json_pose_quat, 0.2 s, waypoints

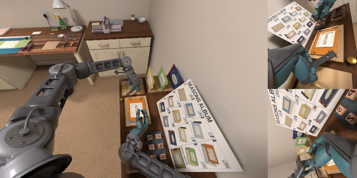R 401 201 124, 61 76 23, 66 -33 -67, 21, tips 14 29 124, 24 64 125, 6 65 125, -10 40 66. L 523 392 36, 0 0 -100, -8 100 0, 9, tips 18 -30 107, 18 -62 108, 6 -45 63, -10 -43 56. Base. Head 48 55. Camera 209 54 686, 39 43 -82, 74 -67 0
{"right": {"position": [0.401, 0.201, 0.124], "rotation": [0.577, -0.620, -0.039, -0.531], "gripper": 0.021, "thumb": [0.014, 0.029, 0.124], "index": [0.024, 0.064, 0.125], "middle": [0.006, 0.065, 0.125], "ring": [-0.010, 0.040, 0.066]}, "left": {"position": [0.523, 0.392, 0.036], "rotation": [0.001, 0.039, -0.999, -0.002], "gripper": 0.009, "thumb": [0.018, -0.030, 0.107], "index": [0.018, -0.062, 0.108], "middle": [0.006, -0.045, 0.063], "ring": [-0.010, -0.043, 0.056]}, "base": [0.000, 0.000, 0.000], "head": [0.832, 0.953]}

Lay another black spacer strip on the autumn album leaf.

{"right": {"position": [0.401, 0.201, 0.123], "thumb": [0.015, 0.029, 0.124]}, "left": {"position": [0.516, 0.375, 0.037], "rotation": [0.003, -0.044, -0.999, 0.001], "gripper": 0.000, "thumb": [0.017, -0.033, 0.104], "index": [0.019, -0.056, 0.105], "ring": [-0.010, -0.042, 0.056]}}
